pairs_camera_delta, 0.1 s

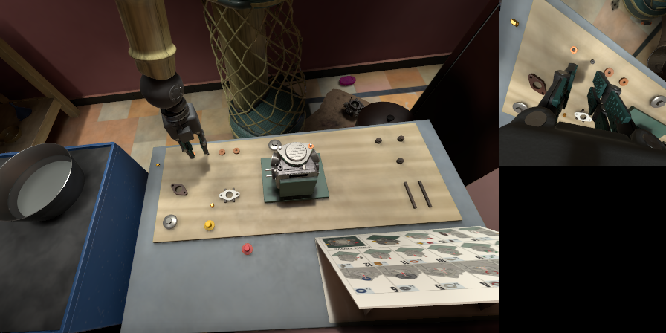R -159 -59 699, 11 47 88, 94 -32 5, 30. Camera 670, -10 -47 -87

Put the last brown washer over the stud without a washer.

position x=-27 y=+13 z=+31 rotation rx=+1.1 ry=+5.1 rz=+10.5
